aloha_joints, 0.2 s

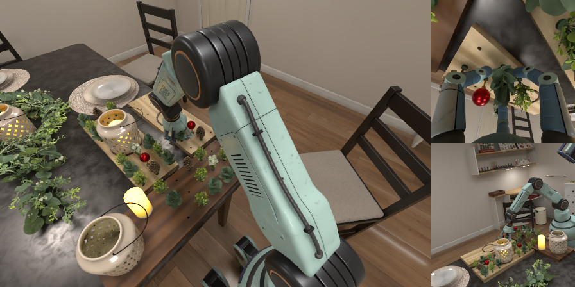R joints 6 31 94 -16 33 -13, 552 -106 68, 19 -19 -96, 93 35 11, 47, tips 0 -31 146, 24 16 145, -30 16 146. Torso joints 191. Base. Head -42 50. Camera 33 158 676, 48 -43 -76, -67 -74 0
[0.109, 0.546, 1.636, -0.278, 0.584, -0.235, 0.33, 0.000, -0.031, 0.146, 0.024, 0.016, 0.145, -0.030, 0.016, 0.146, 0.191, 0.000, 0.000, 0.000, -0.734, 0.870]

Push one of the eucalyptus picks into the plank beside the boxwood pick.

[0.110, 0.563, 1.634, -0.279, 0.572, -0.233, 0.22, 0.000, -0.012, 0.139, 0.004, 0.003, 0.136, -0.004, 0.002, 0.135, 0.191, 0.000, 0.000, 0.000, -0.734, 0.870]
